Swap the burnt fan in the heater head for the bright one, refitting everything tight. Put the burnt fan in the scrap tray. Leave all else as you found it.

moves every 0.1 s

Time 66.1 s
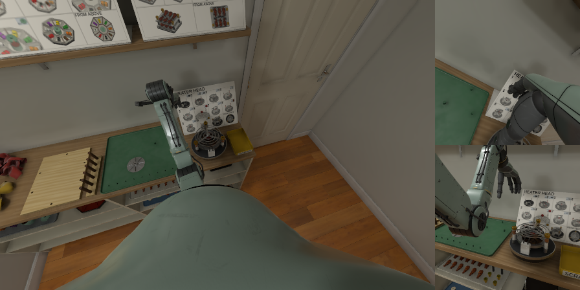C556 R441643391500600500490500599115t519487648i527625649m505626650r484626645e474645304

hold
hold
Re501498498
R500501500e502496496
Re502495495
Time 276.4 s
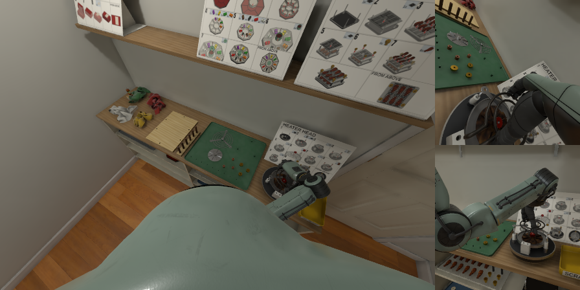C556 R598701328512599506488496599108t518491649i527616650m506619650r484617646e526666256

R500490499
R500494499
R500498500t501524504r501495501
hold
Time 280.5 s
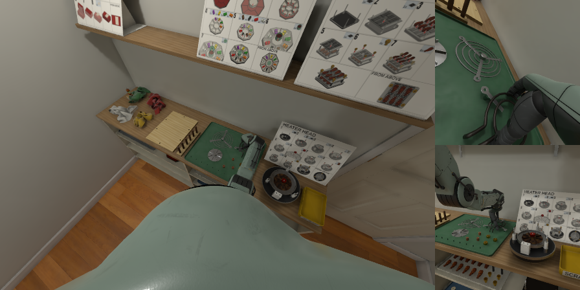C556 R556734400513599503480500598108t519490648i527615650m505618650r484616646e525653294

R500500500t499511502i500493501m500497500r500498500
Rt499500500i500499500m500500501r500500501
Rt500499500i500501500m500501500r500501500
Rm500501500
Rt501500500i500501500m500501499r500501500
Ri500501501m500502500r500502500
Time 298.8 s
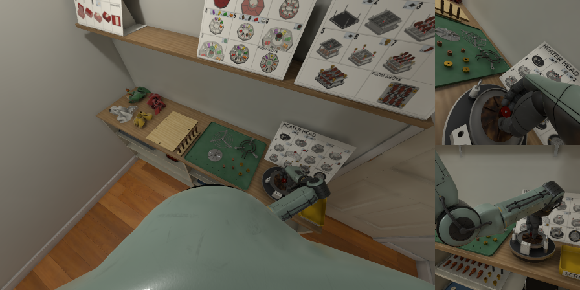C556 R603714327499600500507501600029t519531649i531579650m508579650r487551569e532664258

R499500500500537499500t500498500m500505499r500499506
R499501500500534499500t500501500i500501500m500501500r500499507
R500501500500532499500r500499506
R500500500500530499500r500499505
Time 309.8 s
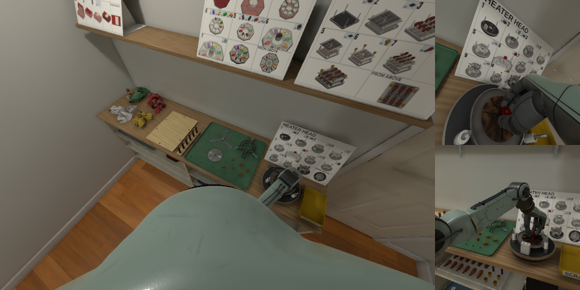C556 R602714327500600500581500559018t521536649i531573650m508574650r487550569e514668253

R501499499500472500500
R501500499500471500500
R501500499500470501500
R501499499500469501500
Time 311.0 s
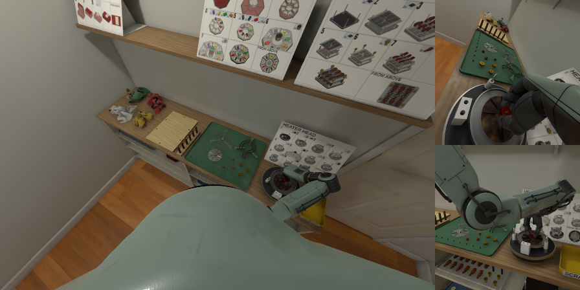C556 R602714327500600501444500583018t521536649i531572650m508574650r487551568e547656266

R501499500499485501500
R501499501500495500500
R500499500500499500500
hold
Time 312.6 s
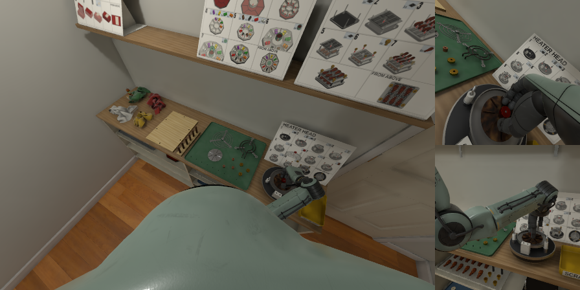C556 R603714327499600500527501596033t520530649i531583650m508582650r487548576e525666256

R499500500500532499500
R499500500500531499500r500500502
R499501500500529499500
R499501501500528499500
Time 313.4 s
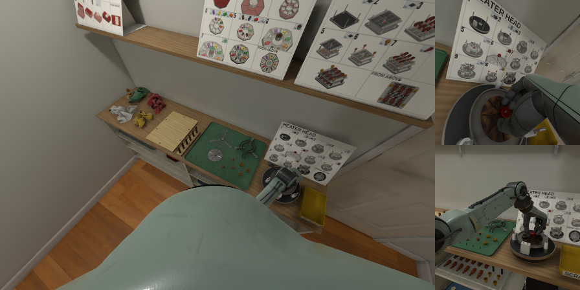C556 R603713327500600501592500538033t520530649i531581650m508582650r487548579e513668254

R500501501499531500500
R500501501499532500500
R500500501499533500500
R500500500500535500500
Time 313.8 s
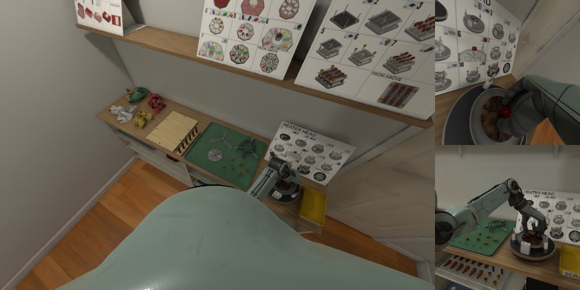C556 R603714327500600500600500491033t520530649i531581650m508582650r487548579e516667260

R500500500500537500500
R499500501499538501500
R499500501499534501500
R500500501499527501500
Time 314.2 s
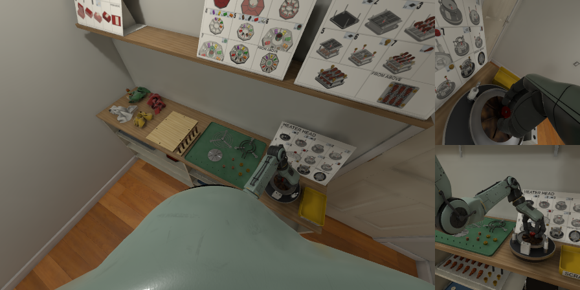C556 R602714327501600501580500440033t520530649i531581650m508582650r487548579e523663272

R500500500499517501500
hold
hold
hold
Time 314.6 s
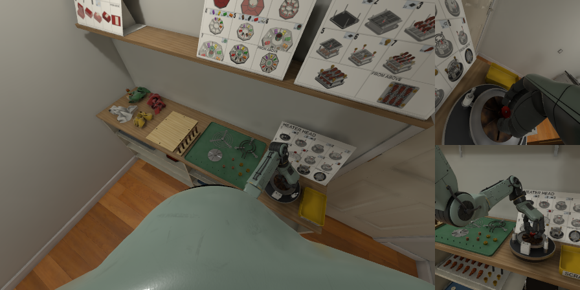C556 R602714327501600500570500429033t520530649i531581650m508582650r487548579e526661277

Rt500502500i500499500m500498499
Rt500505500i500496500m500494499
Rt500506500i500495500
Rt499505500i500495500m500495500
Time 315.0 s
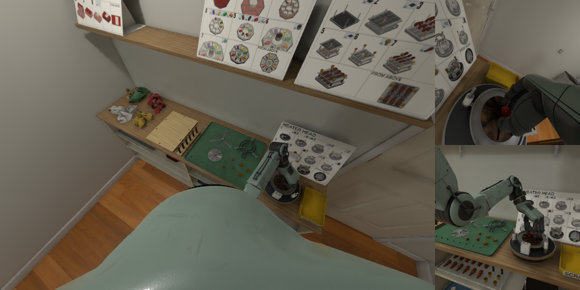C556 R602714327500600500570500429025t520534649i531578650m508577649r487548579e526661277

R500500499500499500500t499500500i500495500m500496500
Ri500495500m500496500
Ri500495500m500501500
R500500500500498500500t500506499i500499500m500499500
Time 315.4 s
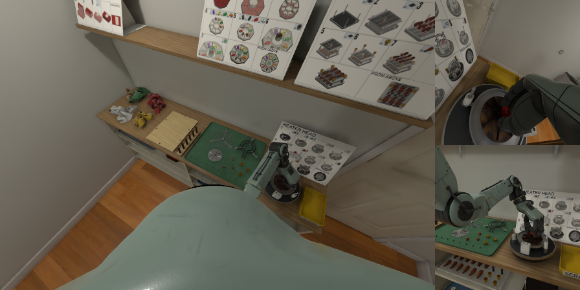C556 R603714327500600500571500430022t519533649i531573650m508574650r487548579e526661277

R499500501500489500500t501512498i499498499m500497499r500500498
R499500500500479500500t501514497i499497498m500495498r500500496
R499500499500470500500t501510497m500496498
R500500499500464500500t500510497i499495498r500500496
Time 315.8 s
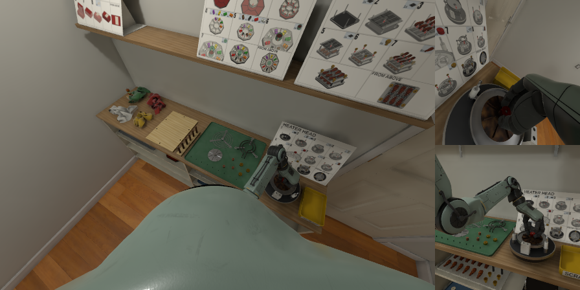C556 R602714327500600500588500453020t520536649i531575650m508575650r487548576e522664269

R500500499500463500500t500511497i499494498m499495498r500500497
R500499499501463500500t500513496i499493498m499494498r500500497
R500499499501465499500t500514496r500501497
R500499499501467499500m500494498r500501497
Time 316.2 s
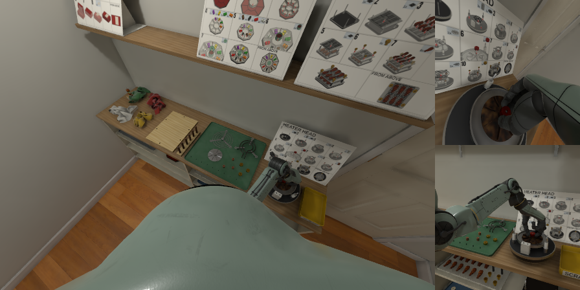C556 R602714327500600499600500506019t521536649i531574650m508574649r487549572e515668258

R500499499501469500500t499514496r500501497
R501499500501470500500
R501500500501471500500i499492498r500501498
R500499500501472500500
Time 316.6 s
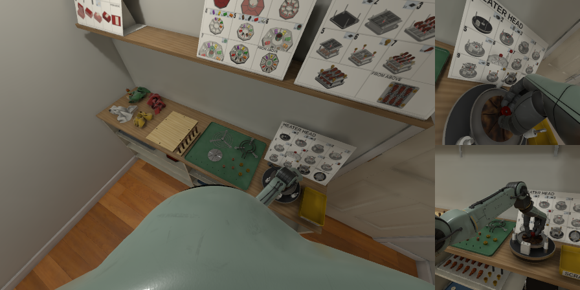C556 R602714327500600500587500550019t520536649i531574650m508574650r487550569e514668253

R500499500501472500500
R501500500500472500500r500501499
R501500500500471500500
R500500500500470500500
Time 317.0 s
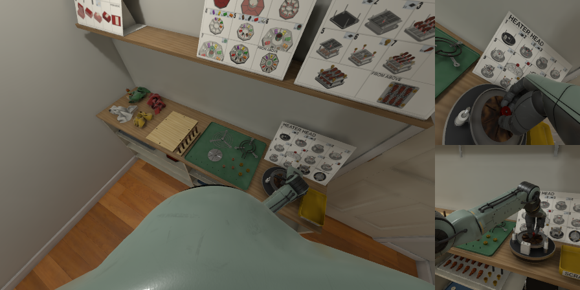C556 R602714327500600500558500582019t520536649i531574650m508574650r487551568e517668253

R500500500500469501500
R501500500500467501500
R501500500500465501500
R500500500500463501500
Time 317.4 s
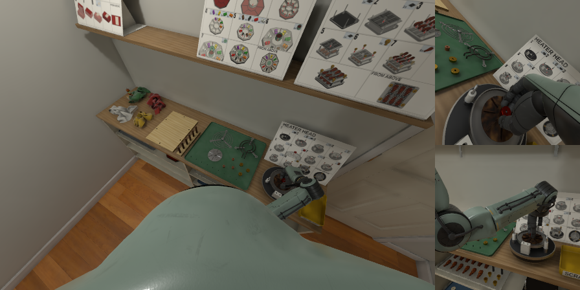C556 R602714327501600500511500599019t520536648i531573650m508574650r487551568e528665257

R500500500500461501500
R500500500500460501500
R500500500499461501500
R500500500499467501500
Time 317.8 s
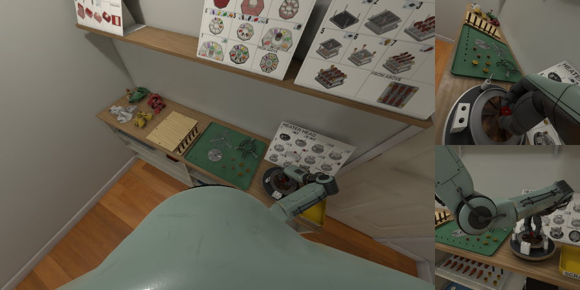C556 R602714327501600501454500589019t519536648i531573650m508574650r487551568e544658264

R500499500499474501500
R500499500499485500500
R500500501499494500500
hold
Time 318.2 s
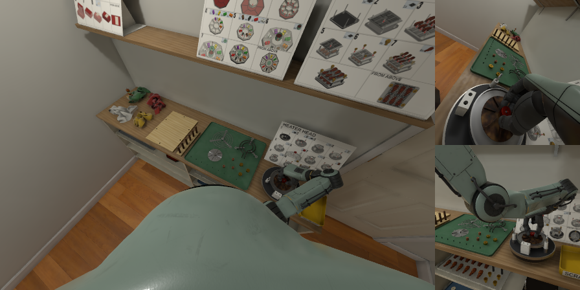C556 R602714327500600500433500574019t520536648i531573650m508574650r487551568e551653268

hold
R500500500500501500500
hold
Rt500508499i499496499m500496499
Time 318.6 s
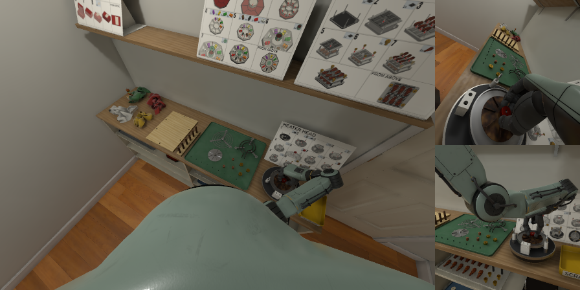C556 R603714327500600500433500574019t520536648i531573650m508574650r487551568e551653268

Rt500501500i500499500m500499500
R500500500500505500500t500499500i500501500m500501500
R500500500500514500500
R499500500500524500500t500500499i500501500m500501500
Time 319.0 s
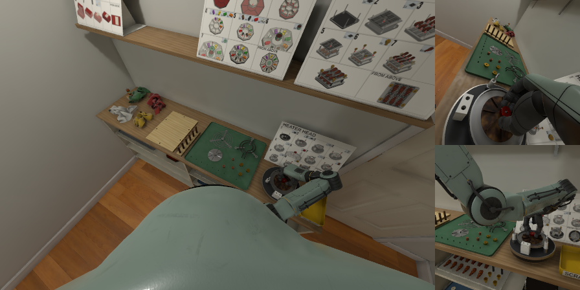C556 R602713327500600500445500583022t519534649i531575650m508576650r487551568e548655266

R499500500500533500500t500499500i500501500m500501500
R499500499500538500500t500496500i500505500m500504500
R500500499500540500500t500495500i500506500m500505500r500498505
R500500500500540499500t500497500r500497508
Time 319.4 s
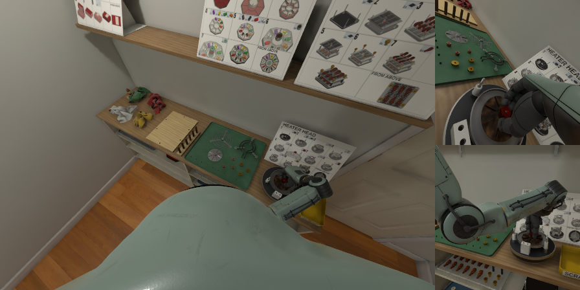C556 R603713327499600499499501600031t519530649i531580650m508580650r487550570e534663259

R500501500500538499500t501500500r500497508
R499501500501536499500t500501500i499501500r500499507
R499500500501533499500
R499500500500531499500
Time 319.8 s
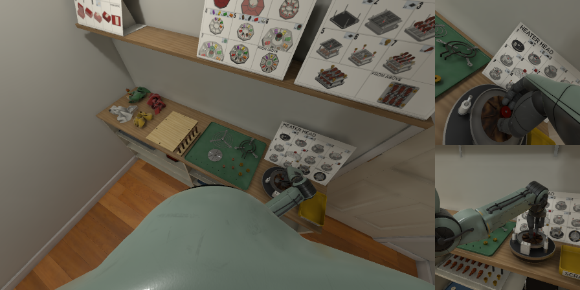C556 R603713327499600500550500587032t519531649i530581650m508581650r487548579e520667254

R500500500500530499500
R500500501500529499500r500500501
R500500501500528499500
R500500500499528500500
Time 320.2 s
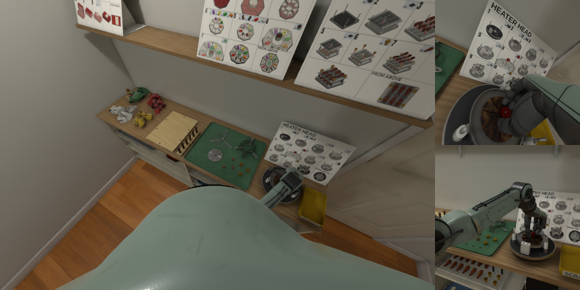C556 R603713327500600501582500557032t519531649i530581650m508581650r487548580e514668253

R499500500499528500500
R500500500500528499500
R500501500500530500500
R500501500499531500500
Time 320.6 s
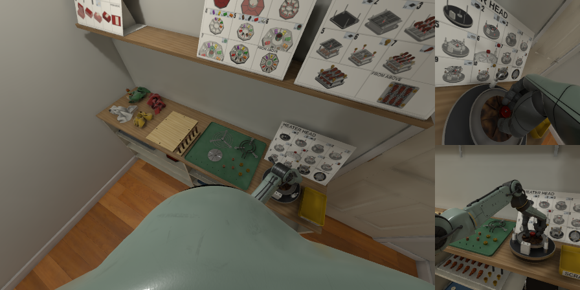C556 R603714327500600501599500516032t519531649i530581650m508581650r487548580e514668255

R500500501499532500500
R500500501499534500500
R500500501499536500500
R500500501499538501500
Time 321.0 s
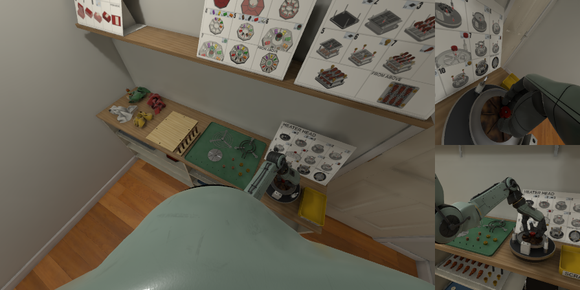C556 R603714327501600501593500464032t519531649i530581650m508581650r487548580e518666265

R500500500499537501500
R500500500499531501500
R500499500499522501500
R499499500499511501500
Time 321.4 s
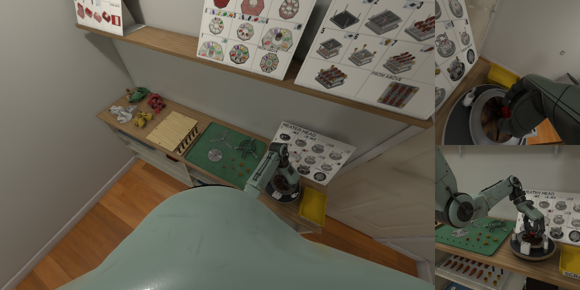C556 R603713327501600500571500429032t519531649i530581650m508581650r487548580e526661276

hold
hold
Rt500501500i500498500m500498500
Rt500505500i500495500m500495500
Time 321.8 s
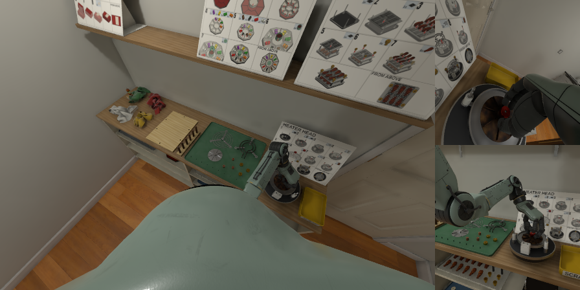C556 R602713327500600500570500429030t519531649i530580650m508580650r487548580e527660277

Ri500494500m500494500
Rt500505500i500494500m500494500
R500500500500499500500t500499500i500494500m500494500
Ri500499500m500494500
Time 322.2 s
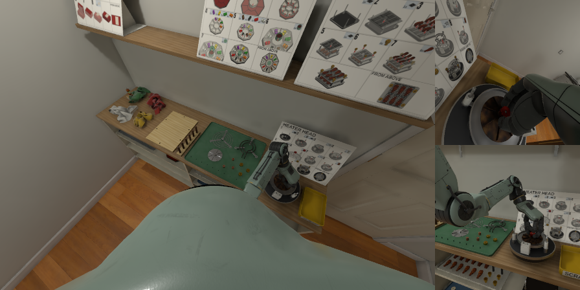C556 R603713327500600500571500429022t519533649i531574651m508574651r487548580e526661277

Rt500504499i500498499m500498499
R500501500500498500500t501511497i499496498m500497497r500501497
R499500501500489500500t501515496i499494498m500496497r500500496
R500500500500479500500t501511498i500496499m500497499
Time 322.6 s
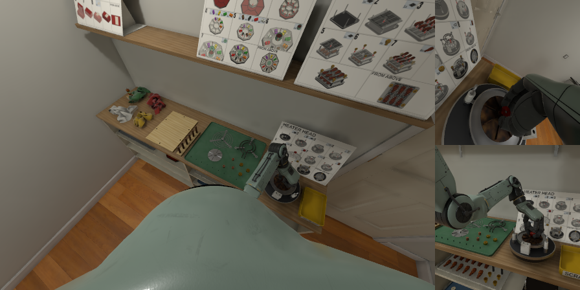C556 R602714327500600499579500438019t519536648i530574650m508573650r487549577e525661275

R500500500501470500500m500496498r500500497
R500500500501464500500t501510498i499495498r500500497
R500500500501463499500t501511497i499494498m500495498r500500497
R500500500501464499500t501513497i499492498m500494498r500501497
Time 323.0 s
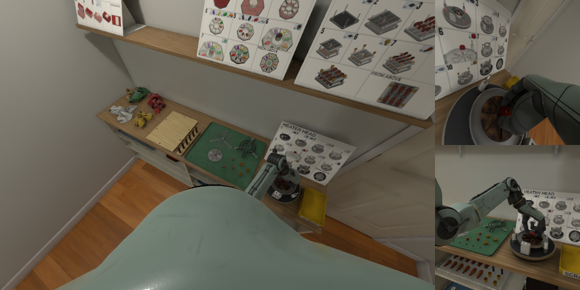C556 R602714327500600500599500487019t520536648i531575650m508573650r487548573e518666263

R500500500500466500500t501513496r500501497
R500500500500467500500r500501497
R500500500501469499500r500501497
R500500500501471499500
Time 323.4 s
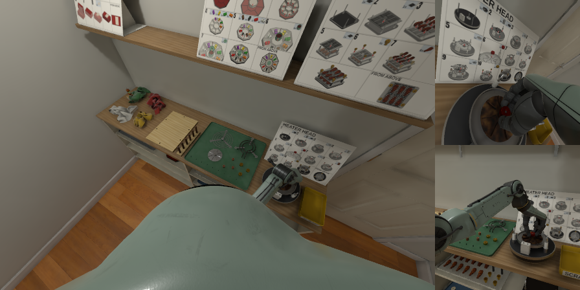C556 R602713327500600500594500535019t520536648i531574650m508573650r487550569e513668255

R500500500500471500500
R499500500500472500500r500502498
R499500500501472500500
R499500500500472501500
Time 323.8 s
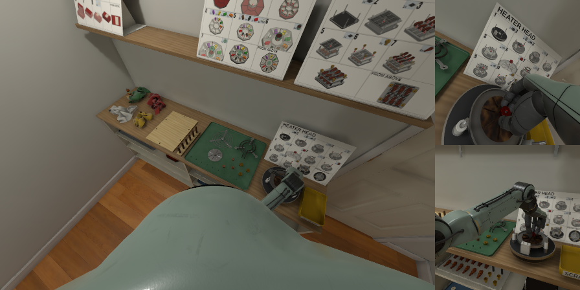C556 R602713327500600500570500571019t520536648i531574650m508573650r487552567e514668253

R499500500500471501500
R499500500500470500500
R499500500500469500500
R499500500500467501500
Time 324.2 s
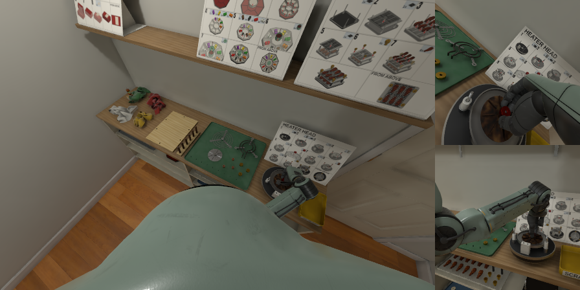C556 R602713327501600500531500595019t519536648i531574650m508573650r487552567e522667255

R499500500500465501500
R499500500500463500500
R499500500499461500500
R499500500499461501500
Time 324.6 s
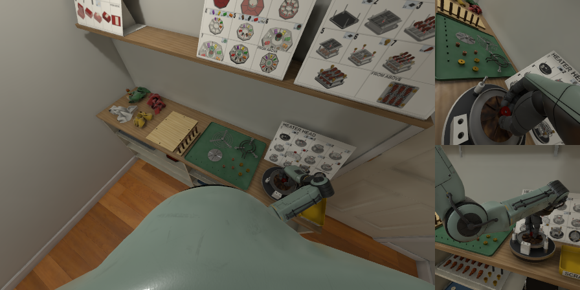C556 R602713327501600500474500597019t519536648i531574650m508573650r487552567e536662260

R499500500500462501500
R499500499500467501500
R499500499499474500500
R499500500499485500500
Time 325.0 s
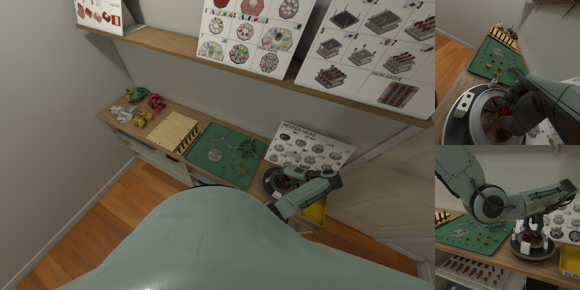C556 R602713327500600500434500575019t519536648i531574650m508573650r487552567e549654267

Rt503513497
R499500499500499500500
hold
hold
Rt502511497i498494498m500496498
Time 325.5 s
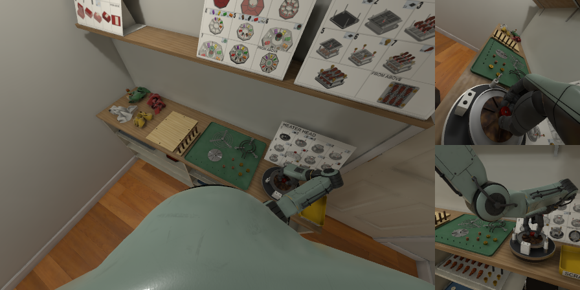C556 R602713327500600500432500574019t520535648i531574650m508573650r487552567e551653268

R499500499500503500500t501504499i499498499m500499499
R499500499500511500500t500499500i501500500m500501500
R500500499499521500500i501501500
R500500499500531500500
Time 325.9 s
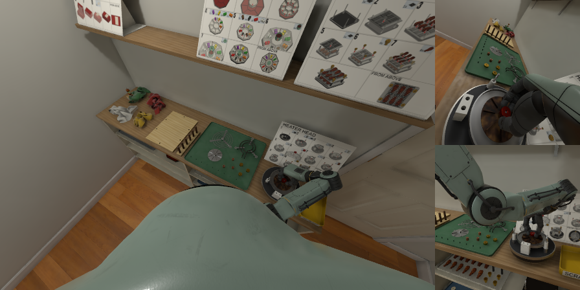C556 R602713327499600500445500583022t519534648i532574650m508575650r487552567e547656266

R500500500500538499500t501499500i500502500m500501500
R500500500500541499500t500497500i500503500m500502500
R500500500500541499500t500495500i500507500m500506499r500499503
R501499500501539499500t500497500i499505500m500507499r500498506
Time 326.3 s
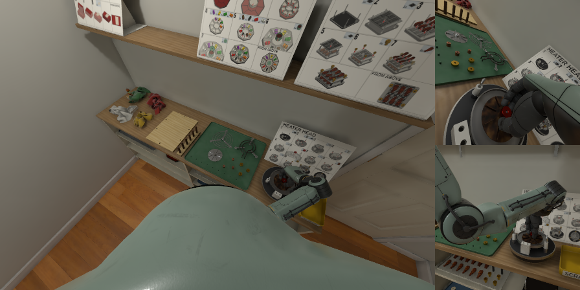C556 R602714327499600499499501600028t519531648i532578650m508578650r487552568e532664259

R501499500501538499500t500499500m500504500r500499506
R500499500501536499500t500501500r500499507
R500498500500533498500r500499506
R501498501500531498500r500498505
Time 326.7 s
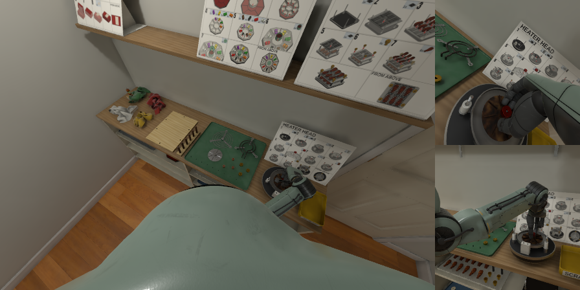C556 R602714327499600499550501587032t519530648i531581650m508582650r487550576e519667254

R501498501501530499500r500499503
R501499501501530499500
R501499501500529499500
R500498501500529499500
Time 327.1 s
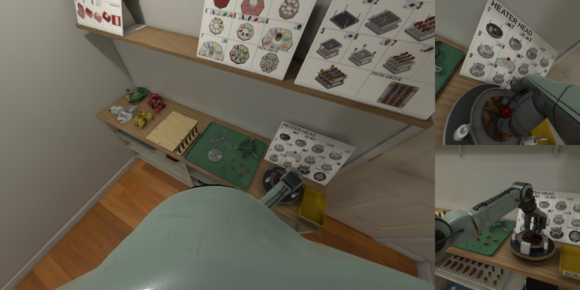C556 R602714327499600500582501557032t519531648i531581650m508582650r487549579e514668253

R500498500500529499500
R500499500500529499500
R500499501500530499500
R500499501500532499500
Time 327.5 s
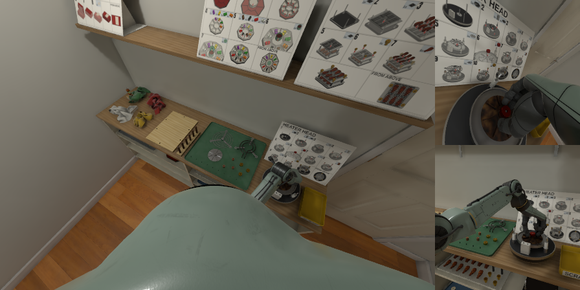C556 R602714327499600500599500515032t519531648i531581650m508582650r487549579e514668256

R501499501500534500500
R501500501499535500500
R500499501499537500500
R500499501499538500500
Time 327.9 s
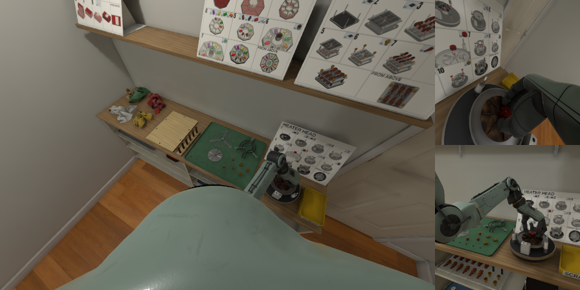C556 R602714327500600501593500462032t519531648i531581650m508582650r487549579e520665267

R500499501499534500500
R500499501500527500500
R501499500500515501500
hold
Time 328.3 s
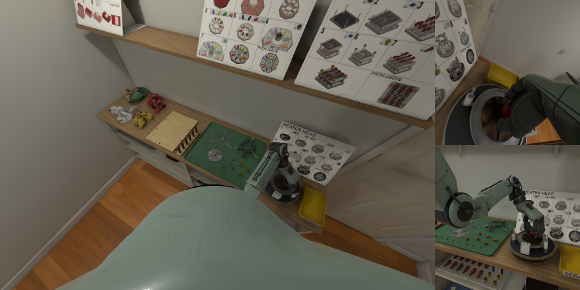C556 R602713327500600500571500429032t519531648i531581650m508582650r487549579e526661276

hold
R500499500500500500500
hold
R500500501t500501500i500498500m500499500
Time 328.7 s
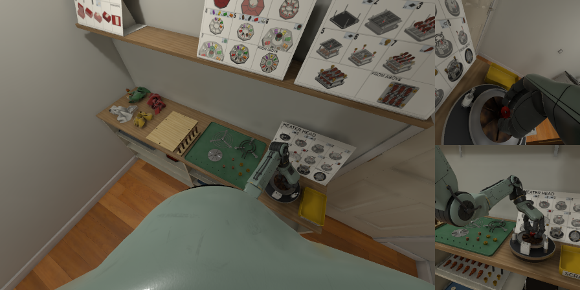C556 R603713327500600500570500429032t519531648i531581650m508582650r487549579e527660277

Rt500504500i500495500m500495500
Ri500495500
Rt500504500i500494500m500495500
R500500500500499500500t500504500i500494500m500495500
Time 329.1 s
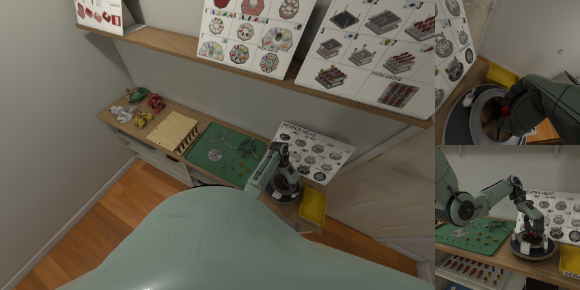C556 R603713327500600500570500429024t520534649i531576650m508577650r487549579e527660277

Rt500499500i500494500m500495500
Ri500500499m500495500
Rt500505499i499496499m500499499
R499501500500498500500t501512497i499495498m499497498r500500497
